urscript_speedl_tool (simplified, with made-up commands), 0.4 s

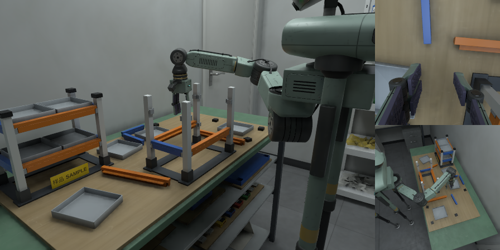R -27 328 1204, 4 100 5, 85 -1 -53, 46. Base. Camera 461, 0 31 95, 100 1 0

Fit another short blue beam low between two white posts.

speedl(in_tool([0.199, -0.035, 0.096, 0.01, 0.02, -0.07]), a=5)
rq_move(157)
set_base([0.000, 0.000, 0.000])
